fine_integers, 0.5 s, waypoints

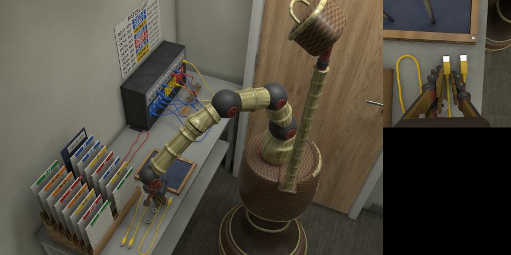R 524 333 824, -5 -24 -97, -99 12 2, 13. Camera 165 1292 2308, 16 -69 -71, -98 -22 0
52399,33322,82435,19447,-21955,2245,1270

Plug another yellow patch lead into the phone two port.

50003,30638,101618,19970,-21685,2519,0
